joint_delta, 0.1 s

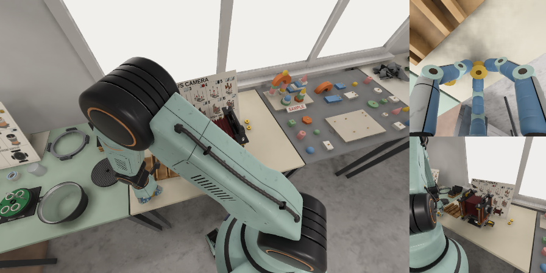R joints -40 45 115 -11 17 -137, 326 287 25, 0 1 -100, -99 -12 0, 20, tips 0 -17 146, 17 10 146, -16 10 146. Torso joints 310. Base. Camera 33 178 771, 50 -26 -83, -46 -89 0

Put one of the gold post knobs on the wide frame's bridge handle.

R517438542514518514485t500508497i490494496m510494495 B500500500
